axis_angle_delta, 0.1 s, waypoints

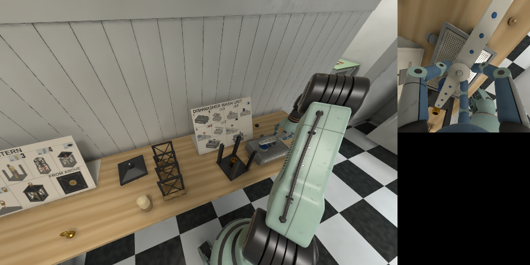R 262 -531 131, 5 -2 -100, -98 20 -5, 39, tips 0 -35 146, 20 12 145, -21 13 145. Base. Camera 41 169 724, 61 -35 -71, -50 -86 0

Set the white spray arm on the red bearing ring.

position: 0.0 0.0 -0.1; gripper: 4.5; thumb: 0.0 -0.4 0.0; index: 0.3 0.2 0.0; middle: -0.3 0.2 0.0
base: 0.0 0.0 0.0
